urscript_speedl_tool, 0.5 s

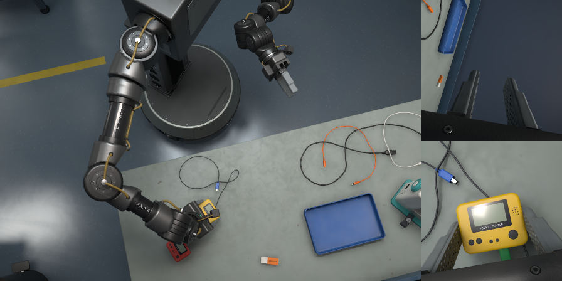R -18 1395 54, 34 90 26, 58 2 -81, 74. L 259 1228 436, 49 5 -87, 11 -99 1, 32. Camera 1436, 0 98 22, 100 0 0

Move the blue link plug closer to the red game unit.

speedl(in_tool([0.033, 0.108, 0.052, -0.01, -0.01, -0.01]), a=5) # right
rq_move(106) # right
speedl(in_tool([0.000, 0.000, 0.000, 0.00, 0.00, 0.00]), a=5) # left
rq_move(181) # left
